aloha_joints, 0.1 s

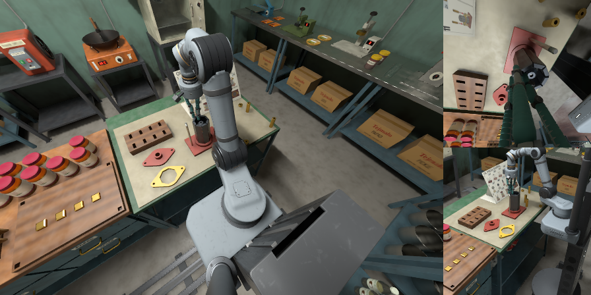R joints 17 -11 16 101 -20 74 4, 544 -80 194, -1 1 -100, -52 -86 0, 20. Torso joints 725. Base. Camera -1 129 747, 46 -31 -83, -56 -83 0
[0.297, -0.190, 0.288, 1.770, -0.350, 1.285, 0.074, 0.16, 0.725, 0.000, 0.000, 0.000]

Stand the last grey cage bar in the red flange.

[0.298, -0.189, 0.292, 1.777, -0.344, 1.273, 0.077, 0.07, 0.725, 0.000, 0.000, 0.000]
